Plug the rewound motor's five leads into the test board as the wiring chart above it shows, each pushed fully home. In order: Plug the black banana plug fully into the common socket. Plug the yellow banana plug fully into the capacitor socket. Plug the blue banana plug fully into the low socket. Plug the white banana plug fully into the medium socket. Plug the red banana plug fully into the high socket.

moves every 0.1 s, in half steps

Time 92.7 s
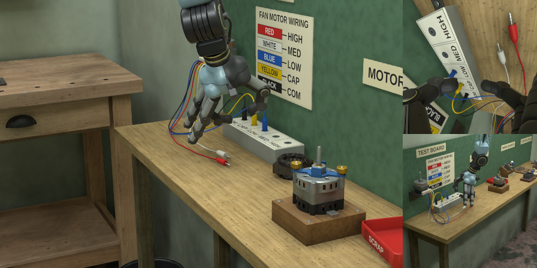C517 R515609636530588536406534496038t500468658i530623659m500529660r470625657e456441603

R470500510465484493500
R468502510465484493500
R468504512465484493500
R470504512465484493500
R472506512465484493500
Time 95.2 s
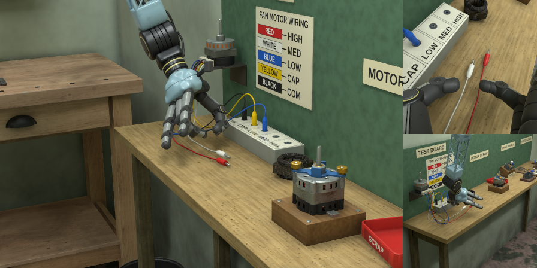C517 R498621638544576452434491425031t500471658i530622660m500526660r470624657e421463661

R514532484t500504500m500495500
R517532482m500495500
R515530482t500503500m500495500
R514524484t500503500m500495500
R510520487t500504500m500495500
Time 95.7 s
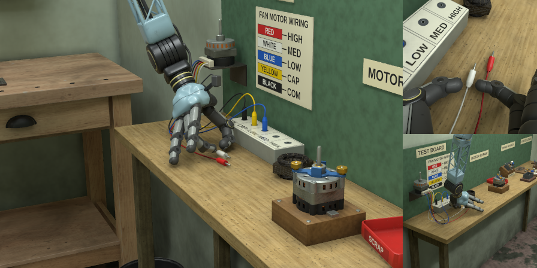C517 R502629634544576452434491426020t500475658i530621660m500519660r470624657e425471659

R507518491t500504500m500495500
R505518495t500504500m500495500
R501514496t500504500m500495500
Rm500495500
Rt500503501m500495500
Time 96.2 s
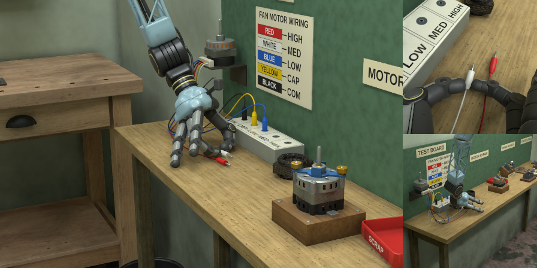C517 R504630633544576452434492425008t500480657i530621660m500512661r470627655e426473659

Rt500503501m500495500
Rt500501500m500496497r500497503
R499508494t500506497i500499500m500488492r500493506
R499506494t500510495i500496503m500481487
R499502496t500511494i500493505m500481487r500493506
